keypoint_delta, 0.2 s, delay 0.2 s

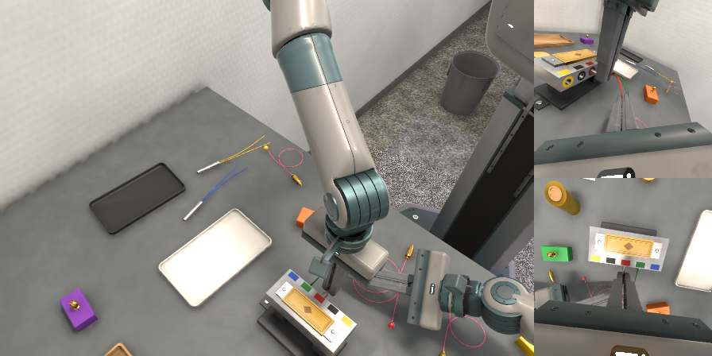R 118 714 337, -1 100 -1, -73 0 68, 4. L 165 747 378, -83 37 41, 23 -44 87, 0. Base. Camera 797, 0 77 63, 100 0 0

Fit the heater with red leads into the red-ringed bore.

R489500488503499496496499503 L493500493 B500500500
